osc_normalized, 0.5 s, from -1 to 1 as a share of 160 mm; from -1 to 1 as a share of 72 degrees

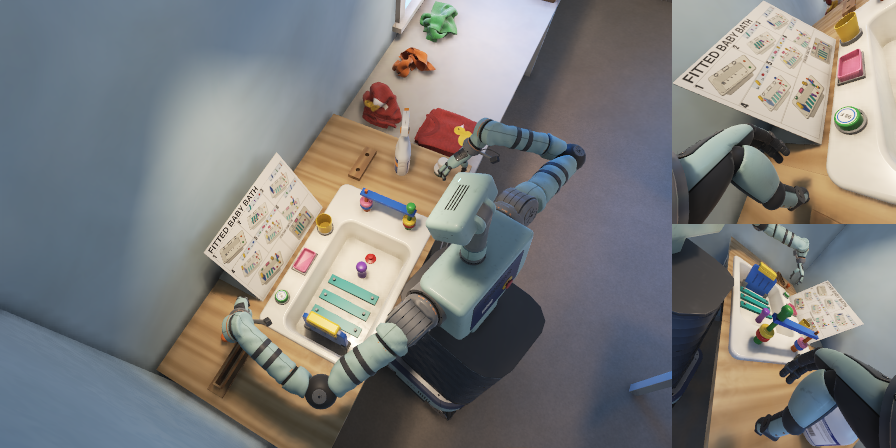R 300 -301 233, 0 0 -100, 50 87 0, 56, tips 13 5 105, 18 73 105, 4 73 106. L 478 513 181, -1 0 -100, -91 41 1, 44, tips 13 -11 105, 18 -68 105, 3 -67 105. Base. Camera -107 557 1597, 37 -29 -88, -72 -69 -8

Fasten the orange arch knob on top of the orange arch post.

[0.001, 0.002, 0.000, 0.000, 0.000, 0.000, -0.40, 0.000, 0.000, 0.000, 0.000, 0.000, 0.000, 0.000, 0.000, 0.000, 0.151, 0.609, -0.101, 0.000, 0.003, 0.117, -0.09, 0.000, 0.000, 0.000, 0.000, 0.000, 0.000, 0.000, 0.000, 0.000, 0.000, 0.000, 0.000]
